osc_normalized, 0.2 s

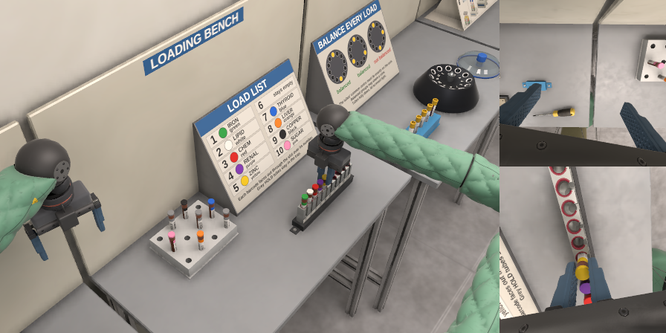R 694 -586 115, 0 0 -100, -98 -22 0, 17. L 733 100 328, 0 0 -100, 0 -100 0, 110. Camera 20 192 1142, 57 -43 -70, -60 -80 0

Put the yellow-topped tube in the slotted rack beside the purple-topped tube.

[-0.003, 0.000, -0.018, 0.000, 0.000, 0.000, 0.86, -0.002, 0.002, 0.001, 0.000, 0.000, 0.000, -1.00]
